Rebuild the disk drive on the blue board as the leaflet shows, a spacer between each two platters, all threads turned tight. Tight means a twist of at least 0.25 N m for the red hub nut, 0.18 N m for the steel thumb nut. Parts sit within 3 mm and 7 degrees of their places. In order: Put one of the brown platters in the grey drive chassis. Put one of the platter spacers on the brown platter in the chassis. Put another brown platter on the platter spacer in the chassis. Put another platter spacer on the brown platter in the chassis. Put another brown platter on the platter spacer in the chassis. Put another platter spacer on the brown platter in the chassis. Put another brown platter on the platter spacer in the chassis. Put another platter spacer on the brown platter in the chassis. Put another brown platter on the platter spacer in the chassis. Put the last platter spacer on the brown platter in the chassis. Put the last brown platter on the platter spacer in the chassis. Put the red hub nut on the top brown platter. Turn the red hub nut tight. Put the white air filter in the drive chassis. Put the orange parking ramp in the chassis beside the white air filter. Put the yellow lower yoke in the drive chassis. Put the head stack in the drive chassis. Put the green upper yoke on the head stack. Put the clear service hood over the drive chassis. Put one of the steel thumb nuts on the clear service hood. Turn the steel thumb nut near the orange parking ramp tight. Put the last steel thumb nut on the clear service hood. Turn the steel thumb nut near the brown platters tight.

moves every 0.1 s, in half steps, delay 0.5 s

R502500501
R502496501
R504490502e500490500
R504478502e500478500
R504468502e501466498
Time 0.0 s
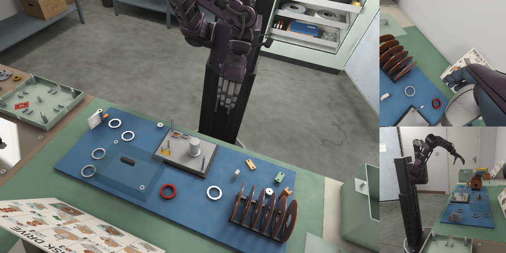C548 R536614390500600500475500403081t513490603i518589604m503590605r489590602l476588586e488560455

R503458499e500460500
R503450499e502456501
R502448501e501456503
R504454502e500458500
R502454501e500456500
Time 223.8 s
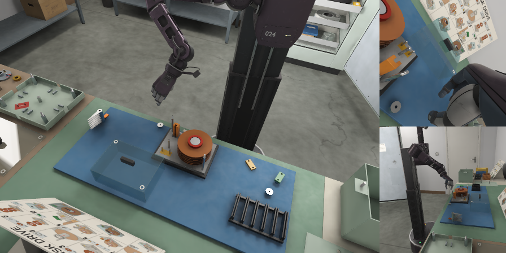C548 R477657429472595515456502410014t513521604i513558605m505537562r492534555l482533550e470575486

hold
hold
hold
hold
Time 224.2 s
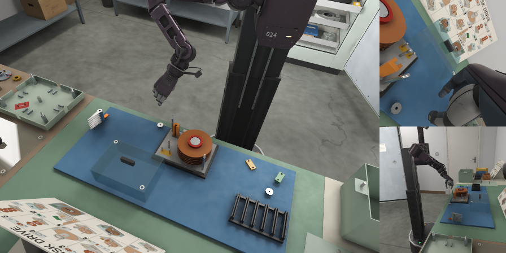C548 R480656427471594516457502410014t513521604i513558605m505537562r492534555l482533550e469576487

hold
R521504479499494497500t500494500i500506500
R546508455500486496500t500485500i500515500
R568514433499480493500
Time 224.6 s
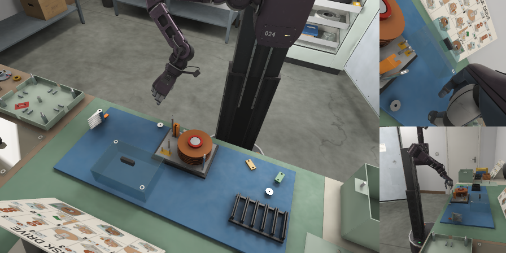C548 R478656428472595516457502410014t513521604i513558605m505537562r492534555l482533550e469575488

R580516416500476491500
R587518411499474488500
R590518412499472488500
R595518417499470488500
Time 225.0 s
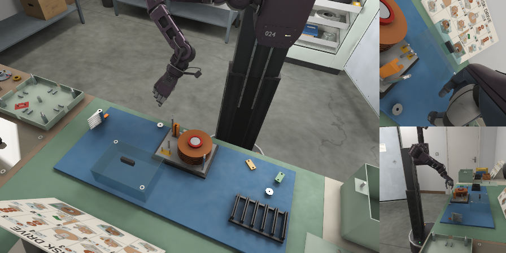C548 R480657426472595515458502409016t513520604i513559605m505537562r492534555l482533550e469577487

R599518423497470488500
R603520432497470488500e536558433
R608520441497470488500e541552433
R614520450497470488500e544548437
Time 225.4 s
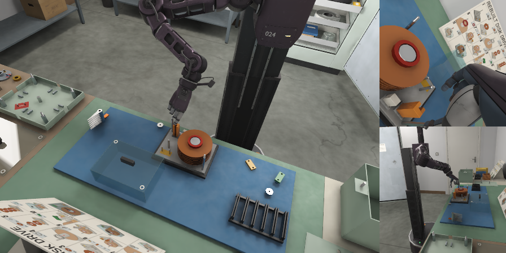C548 R498661408477597510476505403036t513506604i513573605m505537562r492534555l482533550e470593476

R618520461499470488500
R620520471499470488500
R622520481497470488500
R620522486497472488500
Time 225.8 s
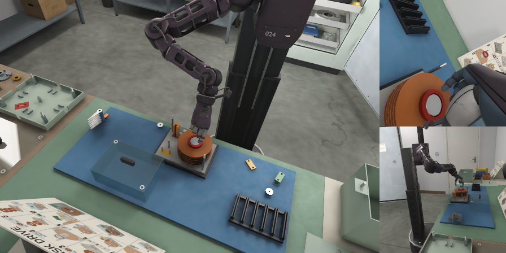C548 R515664394483598506495505400037t513506604i513573605m505537562r492534555l482533550e476607462

R608524487499474488500
R587528488498480490500
R568534492499484493500e536520480
R538542498500490496500
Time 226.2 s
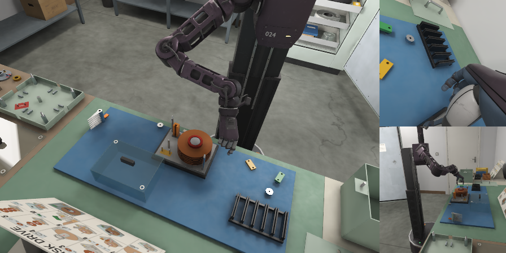C548 R539669385490599503516504401037t513506604i513573605m505537562r492534555l482533550e487617449

R515542501
R504530502
hold
hold
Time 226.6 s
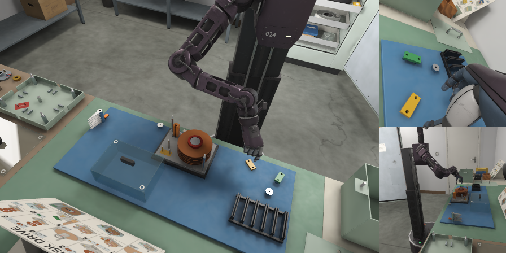C548 R563675382498600500535501406037t513506604i513573605m505537562r492534555l482533550e498625442

hold
R500516500
R500534500
R502540501
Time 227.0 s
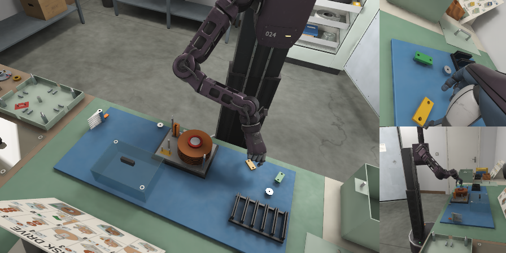C548 R567682382500600500539500408037t513506604i513573605m505537562r492534555l482533550e502629441

R502536501
R502532501
R502528501
R502518501
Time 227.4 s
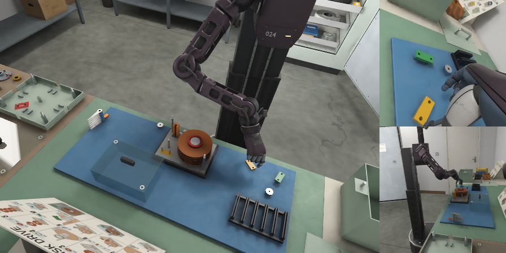C548 R567683382500600500538500408037t513506604i513573605m505537562r492534555l482533550e502629441

hold
hold
hold
Rt500506500i500495500
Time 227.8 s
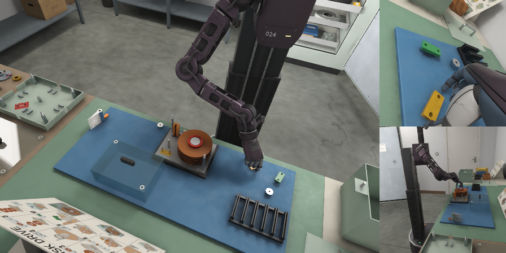C548 R567691382500600500538500408037t513506604i513573605m505537562r492534555l482533550e505632443

hold
R502502501
Rt500505500i500495500
Rt500505500i500495500
Ri500495500
Rt500503500i500496500
Rt500508500i501492500m500500498r500500499l500500499
Rt500512499i501487499m500500497r500500497l500500498
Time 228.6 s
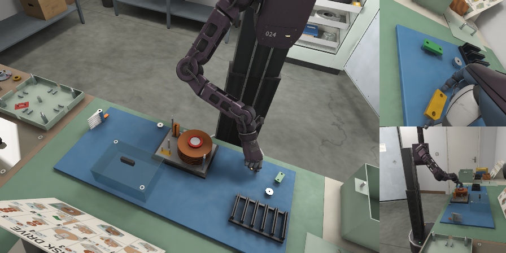C548 R567693382500600500538500408033t513509604i513572605m505537562r492534555l482533550e505632443

Rt500513499i501487499
Rt501513498i501488498m500500497l501500498
Ri501488498r500500498l501500498
Rt501513498m500500497r500500498
Ri501488499r500500498l500500498
hold
R502502501m500500498r500500498l500500498
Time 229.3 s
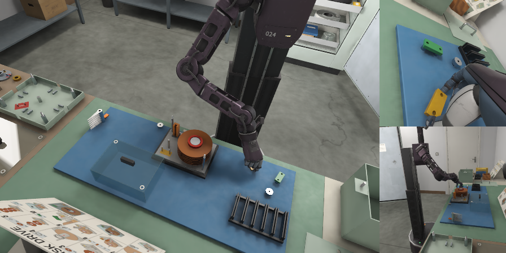C548 R567693382500600500538500408025t513514604i513566605m505537559r492534553l482533548e505632443

R502494501
R500480500
R491452500500498500500i501488498m500501498r499501499l500501499
R474430503500494500500
R437424507500482500500e427432505
R400432510500472500500e406410520
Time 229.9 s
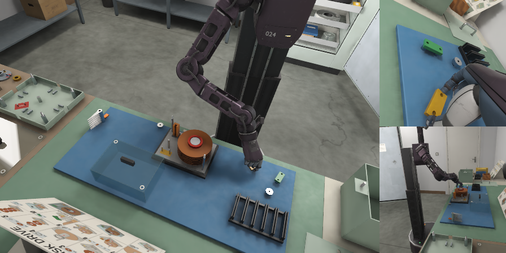C548 R567693382500600500538500408025t513514604i513566605m505537555r492533550l482533545e505632443

R379444513500466500500r500501499l500501499e404400534
R373454515500464500500
R369456515502464501500
R367456514502464501500
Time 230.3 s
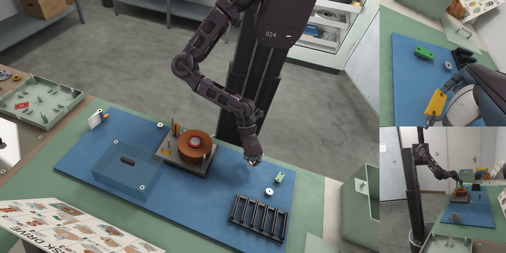C548 R564684382500600500540500408025t513514604i513566605m505538553r492534548l482534544e501629443

R368456512500464500500
R371456511500464500500
R370456513501462498500
R371462514501464498500
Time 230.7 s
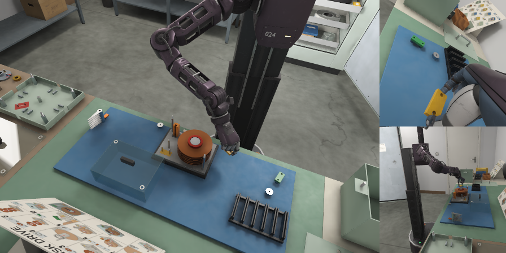C548 R541673384500600500560500420025t513514604i513566605m505538553r491535548l482535543e482610449

R381486512500466500500
R396516510500470500500
R432556508502480501500
R470582503502490501500
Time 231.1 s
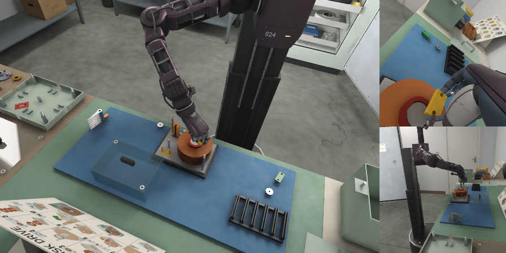C548 R510663387499600500580501440025t513514604i513566605m505538553r492535547l482535543e474596458

R492586503
R501568503
R501538503
hold
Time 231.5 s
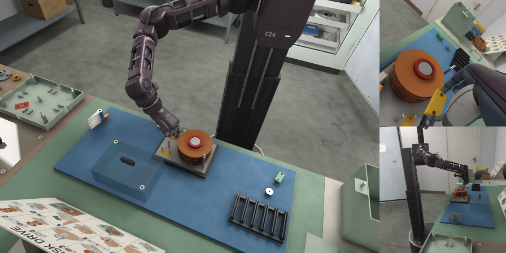C548 R487662390501600499591499460025t513514604i513566605m505538553r492535547l482535543e473596459

R502500501
R504498502499500502500
hold
hold
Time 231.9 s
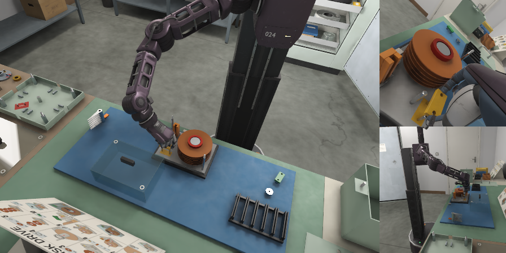C548 R485678390501600500593499462025t513514604i513566605m505538553r492535547l482535543e478604453

hold
hold
hold
R503498504
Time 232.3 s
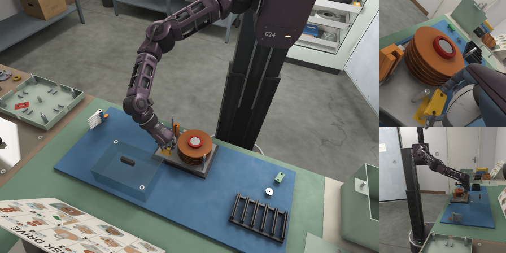C548 R484679390500600500593500462025t513514604i513566605m505538553r492535547l482535543e478605453

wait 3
R503504499501500498500
R503510499502500496500
R503514499
R502512501
R502508501
R502502501e503496495
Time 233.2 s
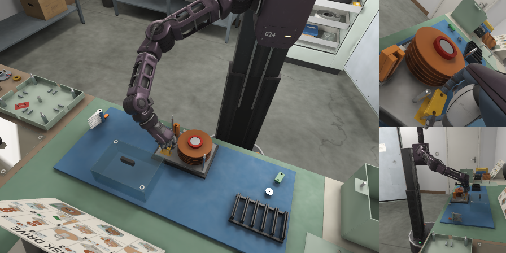C548 R485679390500600500593500462025t513514604i513566605m505538553r492535547l482535543e478605453

hold
hold
hold
R502510501
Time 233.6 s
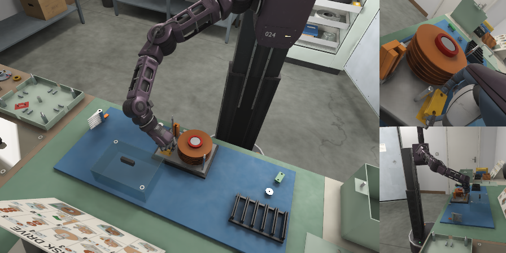C548 R485681390502600501593499462025t513514604i513566605m505538553r492535547l482535543e480607451

R502522501
R504526502
R504522502
hold
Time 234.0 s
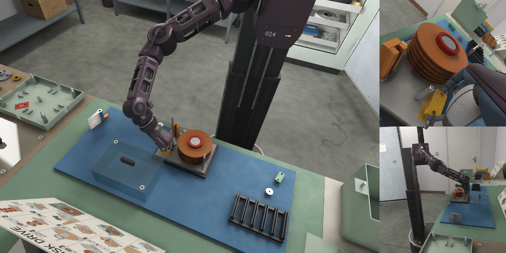C548 R484682390502600501593499462025t513514604i513566605m505538553r492535547l482535543e480607451

hold
hold
R502500501t500506499i501494499
Rt500499500i500499500
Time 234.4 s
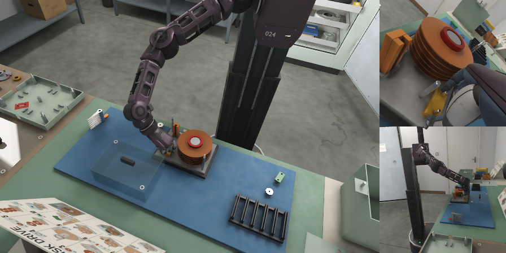C548 R485686390502600501593499462025t513514604i513566605m505538553r492535547l482535543e482609449

Rt500498500i500502500
Rt500496500i500504500
Rt500496500i500504500
hold
Rt500497500i500501500
